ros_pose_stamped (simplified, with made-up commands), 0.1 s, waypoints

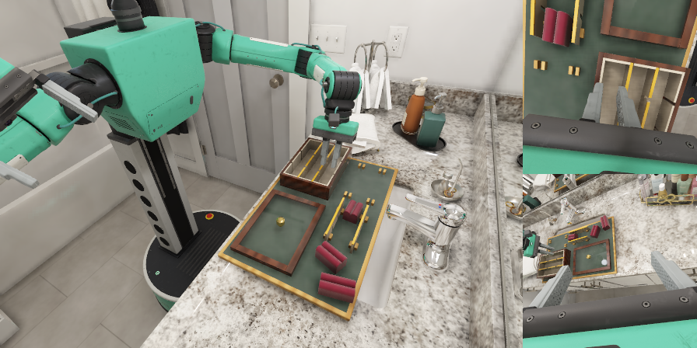R 404 -437 404, 71 27 -65, 9 -95 -31, 110. L 639 58 109, 0 -26 -97, -100 0 0, 20. Base. Camera 822 -574 599, -43 65 -63, 86 50 -7
right_pose: {position: {x: 0.4036, y: -0.4373, z: 0.4042}, orientation: {x: -0.908, y: 0.021, z: -0.387, w: 0.160}}
right_gripper: {position: 0.1100}
left_pose: {position: {x: 0.6385, y: 0.0576, z: 0.1088}, orientation: {x: 0.702, y: -0.701, z: 0.092, w: 0.091}}
left_gripper: {position: 0.0197}
base: {forward: 0.0000, left: 0.0000, turn_left: 0.000}

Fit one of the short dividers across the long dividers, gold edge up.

right_pose: {position: {x: 0.4036, y: -0.4370, z: 0.4047}, orientation: {x: -0.908, y: 0.020, z: -0.388, w: 0.160}}
left_pose: {position: {x: 0.6569, y: 0.0274, z: 0.1056}, orientation: {x: 0.693, y: -0.692, z: 0.146, w: 0.142}}
base: {forward: 0.0000, left: -0.0001, turn_left: 0.000}
